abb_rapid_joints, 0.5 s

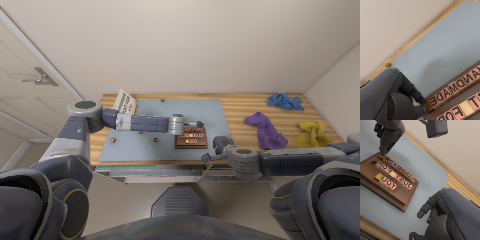R joints 62 77 -132 140 10 -77 97, 316 -170 110, 0 0 -100, 100 0 0, 16, tips 15 25 124, 15 69 125, 7 44 75, -10 40 66, -21 39 60. L joints 16 71 -107 96 30 -77 95, 471 1 70, 1 0 -100, -100 0 -1, 0, tips 15 -39 125, 17 -52 126, 6 -44 74, -10 -41 66, -21 -39 60. Torso joints 663. Base. Head 0 54. Camera 106 -1 664, 58 0 -82, 0 -100 0
T_ROB_R: MoveAbsJ [62.4,77.1,-131.8,139.8,10.3,-77.1,96.9], vmax, fine, tool0;
T_ROB_R: g_MoveTo 16.1;
T_ROB_R: Set_thumb [14.9,25.2,123.9];
T_ROB_R: Set_index [15.1,68.6,125.2];
T_ROB_R: Set_middle [6.7,44.0,74.7];
T_ROB_R: Set_ring [-9.7,40.4,66.0];
T_ROB_R: Set_little [-20.9,38.7,59.6];
T_ROB_L: MoveAbsJ [16.4,71.1,-106.9,96.3,30.1,-76.5,94.8], vmax, fine, tool0;
T_ROB_L: g_MoveTo 0.0;
T_ROB_L: Set_thumb [15.3,-39.2,125.0];
T_ROB_L: Set_index [16.7,-52.2,125.9];
T_ROB_L: Set_middle [6.1,-43.8,73.9];
T_ROB_L: Set_ring [-9.5,-40.7,65.7];
T_ROB_L: Set_little [-21.3,-38.8,59.6];
Set_torso [662.8];
Set_base [0.0,0.0,0.0];
Set_head [-0.1,54.5];

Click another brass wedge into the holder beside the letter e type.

T_ROB_R: MoveAbsJ [62.4,77.2,-131.6,139.6,10.6,-77.0,96.8], vmax, fine, tool0;
T_ROB_R: Set_thumb [15.0,25.0,123.9];
T_ROB_R: Set_index [14.6,68.5,125.2];
T_ROB_R: Set_middle [6.6,43.2,74.2];
T_ROB_R: Set_ring [-9.9,40.5,65.5];
T_ROB_R: Set_little [-21.1,39.0,59.4];
T_ROB_L: MoveAbsJ [16.4,69.3,-107.8,94.4,28.9,-74.9,94.8], vmax, fine, tool0;
T_ROB_L: Set_thumb [15.3,-44.1,123.0];
T_ROB_L: Set_index [17.7,-46.1,123.8];
T_ROB_L: Set_middle [6.1,-43.9,69.7];
T_ROB_L: Set_ring [-9.5,-40.7,63.1];
T_ROB_L: Set_little [-20.9,-39.3,57.1];
Set_base [-0.2,0.1,0.0];
Set_head [-0.1,54.4];
